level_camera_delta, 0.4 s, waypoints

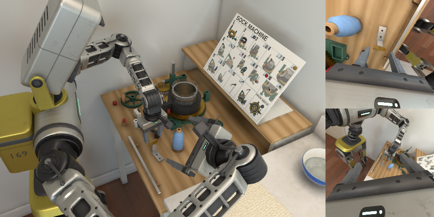R 49 592 497, -55 48 68, 48 -49 73, 110. L -42 959 828, 0 100 0, -83 0 -56, 56. Base. Camera 1061, 0 69 72, 100 0 0

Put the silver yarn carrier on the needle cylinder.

L499540501500499500500 B500500500
